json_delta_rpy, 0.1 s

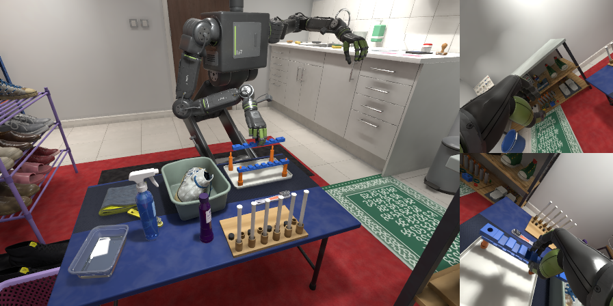R 319 -110 192, 7 -2 -100, 94 -33 8, 18, tips 15 30 124, 24 62 126, 6 63 125, -10 42 57, -22 41 53. L 393 411 499, 36 -14 -92, -85 35 -39, 30, tips 15 -24 124, 21 -69 126, 4 -70 125, -13 -71 121, -27 -72 110. Base. Camera 980 -777 631, -70 54 -47, 61 79 0

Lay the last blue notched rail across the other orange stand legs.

{"right": {"position": {"x": -19.0, "y": 9.5, "z": -9.8}, "grip": 0.04}}
